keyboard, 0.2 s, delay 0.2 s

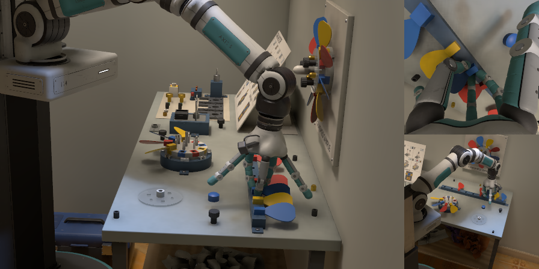R 149 574 1378, -11 99 0, 3 0 100, 19, tips 0 -17 147, 110 -36 132, 10 14 147, -11 15 147, -113 -36 129. Camera 614, 1 31 95, 100 -3 0

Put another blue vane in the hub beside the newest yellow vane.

> x18 thumb 0 3 -3 index -1 0 1 middle -2 -2 -3 ring 1 -2 -2 little 1 0 1
